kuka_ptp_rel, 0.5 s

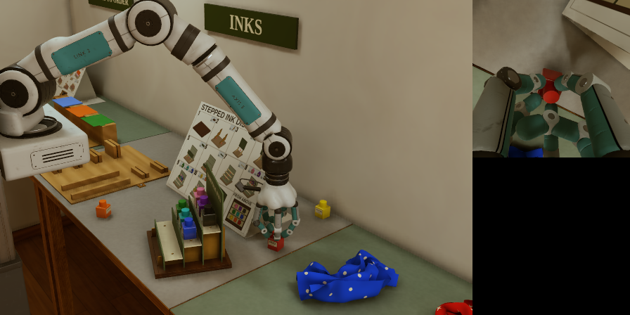R joints 39 57 83 4 38 -24, 546 -373 911, 4 2 -100, 95 -30 4, 28, tips 0 -25 147, 19 -6 147, -12 -17 93, -12 17 147, -20 -7 146. Torso joints 823. Base. Camera -229 -1285 1617, 53 75 -38, 82 -58 0

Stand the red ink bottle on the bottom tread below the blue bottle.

GRIP(9.8)
SET_index({index_x -13.2, index_y 5.1, index_z -5.9})
SET_ring({ring_x 6.8, ring_y -9.1, ring_z -3.0})
SET_little({little_x 6.7, little_y 3.4, little_z -1.8})
